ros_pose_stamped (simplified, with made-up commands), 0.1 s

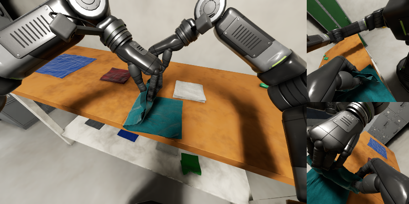R 547 -91 1018, -6 13 -99, 37 92 10, 0, tips 17 40 125, 23 52 126, 8 50 127, -13 47 121, -27 49 110. L 435 -47 1019, -8 -8 -99, 40 91 -11, 0, tips 14 -42 126, 21 -53 126, 2 -50 126, -12 -47 122, -28 -49 109. Head -10 30. Camera 205 -17 1213, 71 -15 -69, -16 -99 4
right_pose: {position: {x: 0.5473, y: -0.0910, z: 1.0180}, orientation: {x: -0.186, y: -0.980, z: -0.057, w: 0.042}}
right_gripper: {position: 0.0000}
right_thumb: {thumb_x: 0.0174, thumb_y: 0.0396, thumb_z: 0.1254}
right_index: {index_x: 0.0231, index_y: 0.0521, index_z: 0.1262}
right_middle: {middle_x: 0.0083, middle_y: 0.0501, middle_z: 0.1272}
right_ring: {ring_x: -0.0125, ring_y: 0.0470, ring_z: 0.1212}
right_little: {little_x: -0.0272, little_y: 0.0491, little_z: 0.1096}
left_pose: {position: {x: 0.4351, y: -0.0469, z: 1.0187}, orientation: {x: -0.208, y: -0.976, z: 0.049, w: 0.033}}
left_gripper: {position: 0.0000}
left_thumb: {thumb_x: 0.0140, thumb_y: -0.0422, thumb_z: 0.1255}
left_index: {index_x: 0.0214, index_y: -0.0529, index_z: 0.1264}
left_middle: {middle_x: 0.0015, middle_y: -0.0496, middle_z: 0.1261}
left_ring: {ring_x: -0.0123, ring_y: -0.0472, ring_z: 0.1219}
left_little: {little_x: -0.0276, little_y: -0.0490, little_z: 0.1092}
head: {pan: -0.171, tilt: 0.519}

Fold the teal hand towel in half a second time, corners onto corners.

right_pose: {position: {x: 0.5595, y: -0.0570, z: 1.0318}, orientation: {x: -0.186, y: -0.980, z: -0.059, w: 0.042}}
right_thumb: {thumb_x: 0.0194, thumb_y: 0.0751, thumb_z: 0.1076}
right_index: {index_x: 0.0189, index_y: 0.0332, index_z: 0.1172}
right_middle: {middle_x: 0.0046, middle_y: 0.0371, middle_z: 0.1206}
right_ring: {ring_x: -0.0125, ring_y: 0.0468, ring_z: 0.1211}
right_little: {little_x: -0.0271, little_y: 0.0491, little_z: 0.1096}
left_pose: {position: {x: 0.4470, y: -0.0134, z: 1.0327}, orientation: {x: -0.204, y: -0.976, z: 0.062, w: 0.037}}
left_thumb: {thumb_x: 0.0194, thumb_y: -0.0791, thumb_z: 0.1077}
left_index: {index_x: 0.0191, index_y: -0.0298, index_z: 0.1160}
left_middle: {middle_x: 0.0046, middle_y: -0.0394, middle_z: 0.1206}
left_little: {little_x: -0.0276, little_y: -0.0495, little_z: 0.1092}
head: {pan: -0.173, tilt: 0.519}
